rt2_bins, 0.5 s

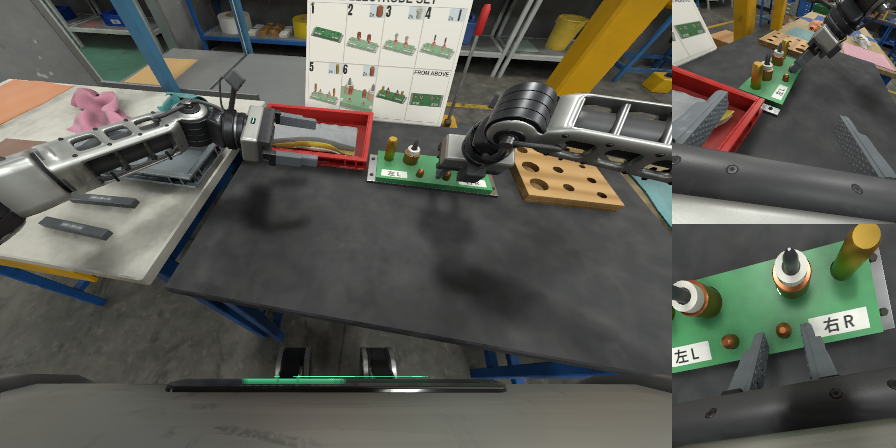R 487 -253 865, 46 -8 -88, -17 -99 0, 34. L 504 51 938, 7 -98 -21, -100 -7 0, 110. Base. Head 0 55. Camera 112 0 1207, 57 0 -82, 0 -100 0

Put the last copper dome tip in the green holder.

0 118 130 166 128 128 128 87 128 128 128 128 128 128 0 128 128 128 128 128
